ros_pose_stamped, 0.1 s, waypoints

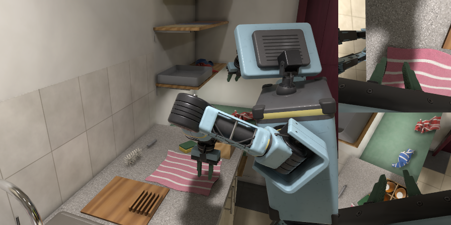R 332 -430 1286, 36 -50 -79, -81 -58 0, 37. L 312 132 1006, 1 1 -100, 100 -6 1, 36. Base. Camera 43 1053 1659, 39 -85 -36, -91 -41 -2
right_pose: {position: {x: 0.3316, y: -0.4304, z: 1.2859}, orientation: {x: 0.840, y: -0.434, z: 0.290, w: 0.149}}
right_gripper: {position: 0.0373}
left_pose: {position: {x: 0.3121, y: 0.1324, z: 1.0055}, orientation: {x: -0.730, y: -0.684, z: -0.006, w: 0.002}}
left_gripper: {position: 0.0359}
base: {forward: 0.0000, left: 0.0000, turn_left: 0.000}

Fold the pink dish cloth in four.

right_pose: {position: {x: 0.3293, y: -0.4275, z: 1.2862}, orientation: {x: 0.841, y: -0.433, z: 0.288, w: 0.148}}
left_pose: {position: {x: 0.3126, y: 0.1326, z: 0.9987}, orientation: {x: -0.714, y: -0.700, z: -0.004, w: 0.000}}
base: {forward: 0.0000, left: -0.0002, turn_left: 0.000}
